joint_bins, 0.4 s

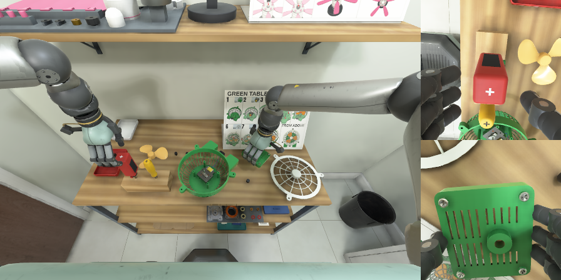R joints 99 32 -122 91 -62 6 14, 561 -209 85, 1 1 -100, -71 70 0, 83, tips 0 -54 145, 23 47 146, 0 47 146, -23 47 147. L joints 135 54 -135 121 -72 18 -30, 450 317 253, 0 1 -100, 100 0 0, 61, tips 0 40 145, 23 -39 146, 0 -39 146, -23 -39 146. Torso joints 777. Base. Head 0 50. Camera 133 1 699, 64 0 -77, 0 -100 0

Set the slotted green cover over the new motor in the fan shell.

139 109 145 149 112 133 163 138 128 128 128 128 128 128 128 128 128 128 128 128 127 128 128 128 129 128 128 124 128 128 128 128 128 128 128 128 128 128 128 128 129 128 128 128 128 128
